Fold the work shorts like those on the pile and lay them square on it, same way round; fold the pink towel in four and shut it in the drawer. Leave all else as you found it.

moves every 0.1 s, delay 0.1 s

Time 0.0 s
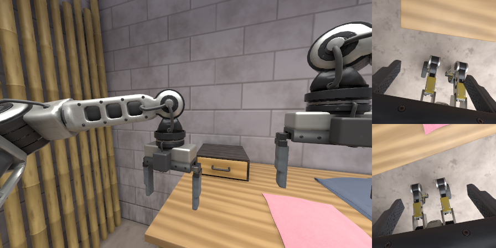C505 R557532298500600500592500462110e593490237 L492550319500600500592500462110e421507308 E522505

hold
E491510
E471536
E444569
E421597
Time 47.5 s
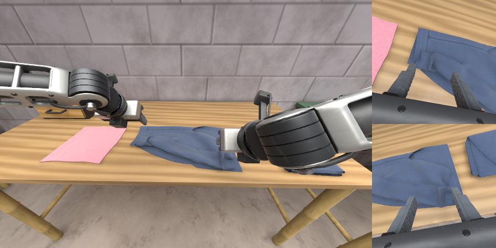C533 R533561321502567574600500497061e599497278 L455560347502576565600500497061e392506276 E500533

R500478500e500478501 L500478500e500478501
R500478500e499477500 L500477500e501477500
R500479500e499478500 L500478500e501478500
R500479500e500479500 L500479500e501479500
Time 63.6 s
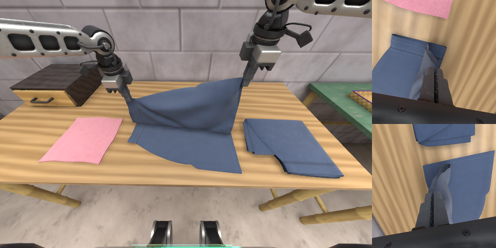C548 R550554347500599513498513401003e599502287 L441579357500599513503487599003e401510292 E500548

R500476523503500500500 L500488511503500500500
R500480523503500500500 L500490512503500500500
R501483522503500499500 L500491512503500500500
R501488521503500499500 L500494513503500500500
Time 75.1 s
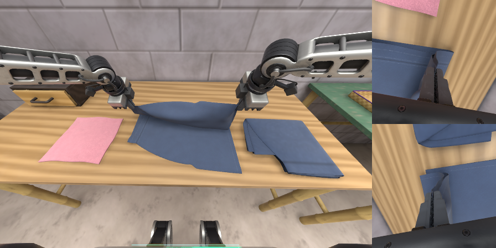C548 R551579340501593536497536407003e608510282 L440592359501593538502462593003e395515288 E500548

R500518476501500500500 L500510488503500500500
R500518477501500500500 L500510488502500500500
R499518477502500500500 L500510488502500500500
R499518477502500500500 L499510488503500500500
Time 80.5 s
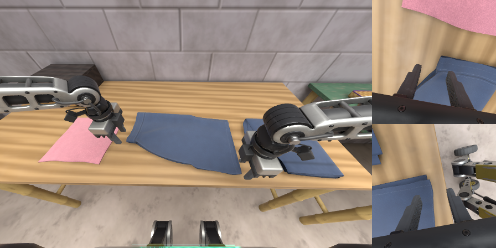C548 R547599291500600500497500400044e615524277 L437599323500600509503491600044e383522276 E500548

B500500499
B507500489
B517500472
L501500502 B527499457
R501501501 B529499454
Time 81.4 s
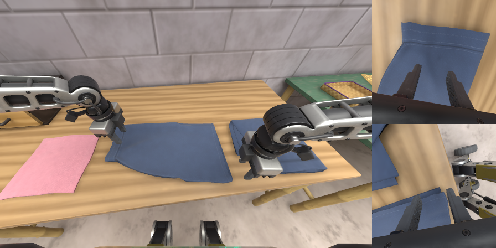C548 R547599290500600500497500400044e615524276 L437599323500600509503491600044e383522276 E500548

hold
hold
L500500500
hold
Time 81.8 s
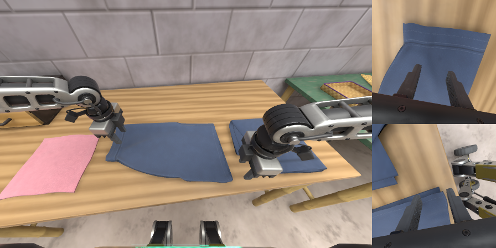C548 R547599290500600500497500400044e615524277 L437599323500600509503491600044e383522276 E500548

hold
hold
R499498511500493500500 L512498494499505500500
R499497522500486500500 L523497487499510500500
R499497526500483500500 L529497484499512501500
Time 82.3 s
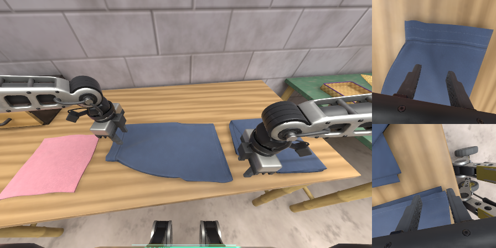C548 R547598294500600500504500400044e615524277 L440598322501600508508492599044e383522277 E500548

R499497525500483500500 L529498484498513501500
R498497525500483500500 L529498485498513501500
R498498525500483500497 L529498486499512500497
R498499524500483500500 L529498486499512500500
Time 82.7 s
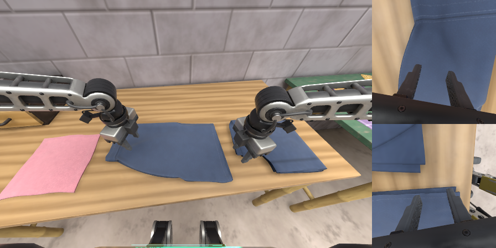C548 R547597304500600500529500404044e612522281 L453598315500600506526494596044e388521283 E500548

R498499523501483500500 L529498486498512500500e519494518
R498499522501483500500 L530499487498512500500
R498499521500483500500 L530499488498512500500
R498499521500483500500 L530499488498513501500
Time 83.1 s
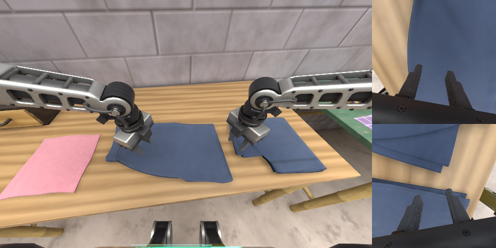C548 R546597314500600500552500415041e609522284 L465597309501600504543496590041e396519291 E500548

R498499520500483500500 L530499488499513501500
R499500519500483500500e492497507 L530500488499512500500
R498500518500483500500 L530500489498512500500
R498500517500483500500 L530500490498512500500
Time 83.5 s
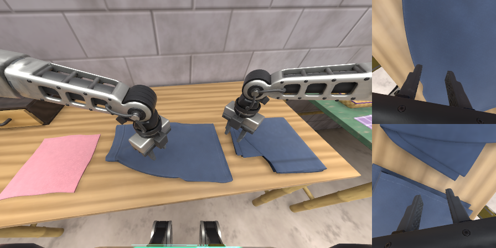C548 R545597323500600500572500430041e605522288 L478597304500600502559498581041e408519299 E500548

R497500516500483501500 L531500491499512500500e531498514
R497500516501485501500 L531500491499512501500
R497501515501487501500 L530501492499512501497
R497502515501488502500 L530502492499512501497
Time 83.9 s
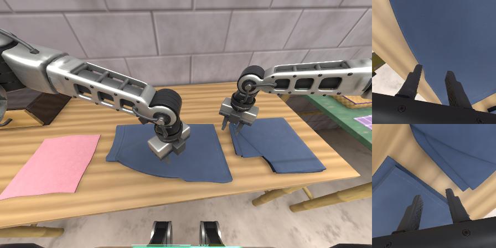C548 R544597329499600500586501449041e602522290 L491597300499600500572501569040e421519305 E500548

R496503515501489502500 L531503492499511501500
R496504514501489502500 L532504492499511502500
R496505513500488502497 L531505493499512502500
R495505512500488502500 L531505493500512501500
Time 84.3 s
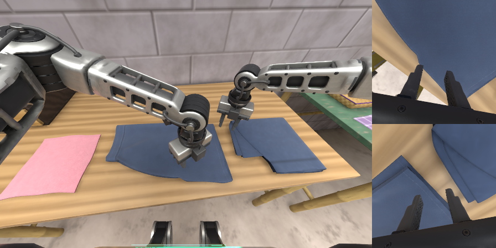C548 R543599336496600500593503465041e600524293 L504599296496600499583504556038e436521308 E500548

R494506512501489502500 L532506493500512501500
R494507512501489501500 L532507494499512501500
R495508512501488501500 L532508494499511501500
R494508511501488502500 L532508495499511501500
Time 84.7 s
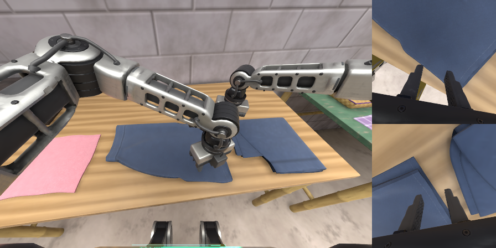C548 R540601341494600500598506481038e596526295 L518602294494600498591506540038e451525308 E500548

R494509510500489502500 L533509495499512501500
R494509509500489502500 L533509495499512501500
R494510508501488502500 L532510495500512501500
R494509508501488502500 L532510496500512501500
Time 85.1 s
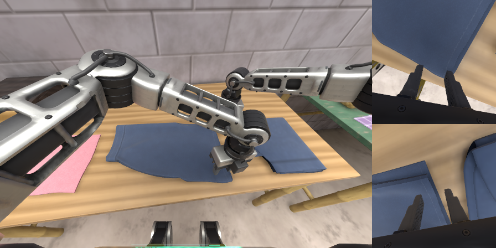C548 R538605345491600499600509498038e593530297 L532605291491600498597509523038e466529305 E500548

R494509507501489502500 L531509497500511501500
R496506504500493501500 L520505498500506501500
R499503501500498500500 L507502499
hold
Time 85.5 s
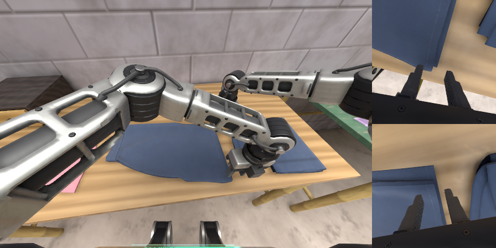C548 R536608347489599498599511512038e590532299 L542608290489599499599511511038e479533300 E500548

R500500500
R500501501 L499501501
R498507502 L497508502
R497515502 L494515503500500500504
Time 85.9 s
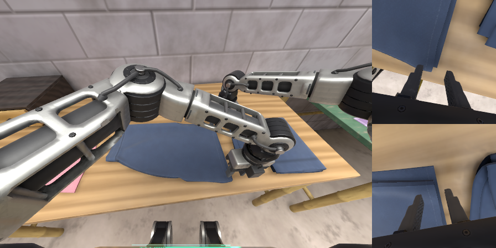C548 R536609348489599499599511511038e590533299 L542609290490599499599510512038e479533300 E500548

R497517501 L494517503
R498515501 L496514502
R499512501 L498512501e498511500
R500510500 L499510501e497514500
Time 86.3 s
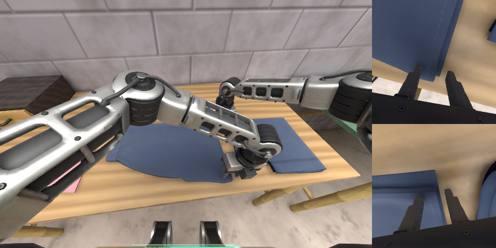C548 R535616348490599499599511511038e588536300 L539615291489599499599511512042e478536300 E500548

R500508500 L500509500e498515499
R500507500 L500507500e498511499
R500506500 L500506500
R500504500 L500504500
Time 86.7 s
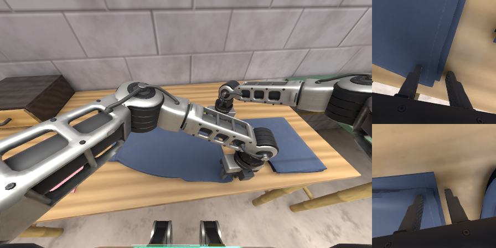C548 R535618348490599499599511511038e587538300 L539618291489599499599511512042e477541300 E500548

R500504501 L500503500
hold
hold
R499504500500500500495 L499503500499501500495
